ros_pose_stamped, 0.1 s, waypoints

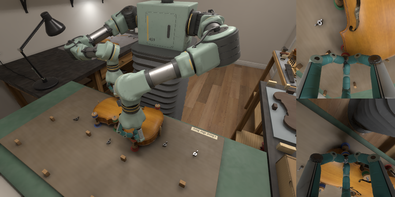R 360 -123 914, 0 0 -100, -4 100 0, 10, tips 0 -12 132, 9 6 132, -13 10 131. L 559 111 914, 0 0 -100, -100 -8 0, 9, tips 0 12 132, 11 -6 132, -12 -4 132. Base. Camera 850 332 1392, -69 -37 -62, -47 88 0
right_pose: {position: {x: 0.3605, y: -0.1232, z: 0.9141}, orientation: {x: 0.022, y: -1.000, z: -0.001, w: 0.002}}
right_gripper: {position: 0.0099}
right_thumb: {thumb_x: 0.0000, thumb_y: -0.0117, thumb_z: 0.1318}
right_index: {index_x: 0.0090, index_y: 0.0061, index_z: 0.1320}
right_middle: {middle_x: -0.0131, middle_y: 0.0098, middle_z: 0.1312}
left_pose: {position: {x: 0.5591, y: 0.1106, z: 0.9143}, orientation: {x: -0.734, y: 0.679, z: -0.001, w: 0.001}}
left_gripper: {position: 0.0090}
left_thumb: {thumb_x: 0.0000, thumb_y: 0.0119, thumb_z: 0.1321}
left_index: {index_x: 0.0108, index_y: -0.0062, index_z: 0.1318}
left_middle: {middle_x: -0.0124, middle_y: -0.0043, middle_z: 0.1322}
base: {forward: 0.0000, left: 0.0000, turn_left: 0.000}

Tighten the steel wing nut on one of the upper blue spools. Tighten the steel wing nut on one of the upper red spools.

right_pose: {position: {x: 0.3615, y: -0.1229, z: 0.9160}, orientation: {x: 0.013, y: -1.000, z: 0.002, w: -0.002}}
right_gripper: {position: 0.0115}
right_thumb: {thumb_x: 0.0000, thumb_y: -0.0134, thumb_z: 0.1316}
right_index: {index_x: 0.0098, index_y: 0.0070, index_z: 0.1317}
right_middle: {middle_x: -0.0150, middle_y: 0.0106, middle_z: 0.1310}
left_pose: {position: {x: 0.5596, y: 0.1107, z: 0.9155}, orientation: {x: -0.728, y: 0.686, z: -0.001, w: 0.000}}
left_gripper: {position: 0.0097}
left_thumb: {thumb_x: 0.0000, thumb_y: 0.0133, thumb_z: 0.1316}
left_index: {index_x: 0.0117, index_y: -0.0074, index_z: 0.1314}
left_middle: {middle_x: -0.0131, middle_y: -0.0054, middle_z: 0.1319}
base: {forward: 0.0003, left: -0.0004, turn_left: 0.000}
